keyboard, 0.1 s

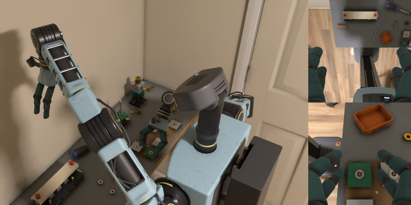R 24 1241 1189, -36 70 -61, -86 0 51, 55, tips 19 -35 131, 19 36 131, -19 35 131, -19 -35 131. L -274 788 942, 0 100 0, 51 0 86, 112, tips 19 66 131, 19 -66 131, -19 -66 131, -19 66 131. Base. Camera 1302, 2 64 77, 100 -3 0

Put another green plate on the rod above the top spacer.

-
